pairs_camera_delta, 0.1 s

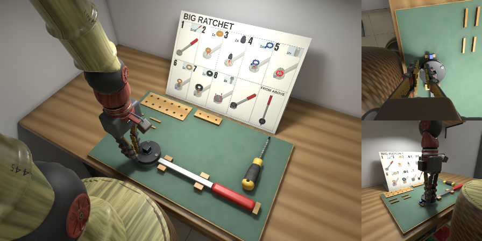R -135 88 717, 6 66 75, 56 -64 52, 14. Camera 654, -6 -66 -75

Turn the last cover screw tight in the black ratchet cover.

position x=-1 y=+2 z=-2 rotation rx=-1.7 ry=-17.8 rz=-20.2
